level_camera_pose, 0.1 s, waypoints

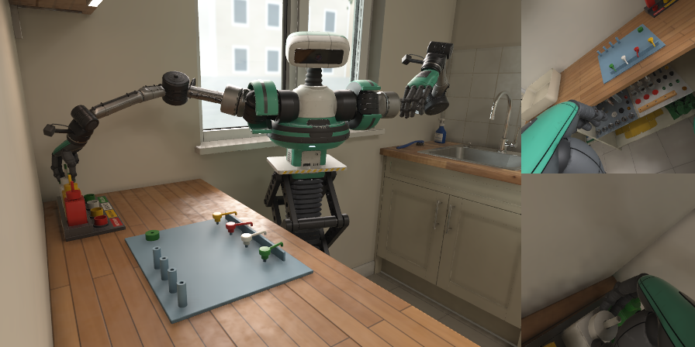R -622 307 1087, 0 100 -1, -88 0 47, 35, tips 15 22 124, 24 72 126, 6 72 125, -10 42 56, -22 41 51. L 491 101 1143, 0 100 0, 75 0 66, 96, tips 15 12 123, 21 -106 124, 4 -106 125, -13 -107 122, -28 -104 102. Base. Camera 438, 0 26 97, 100 0 0
R344577522500600499412500547035t500500500i500500500m500500500r500500500l500500500 L623525536500600500575500566096t500500500i500500500m500500500r500500500l500500500 B500500500

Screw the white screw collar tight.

R345576522500600500401500487041t500497500i500504500m500503500r500499501
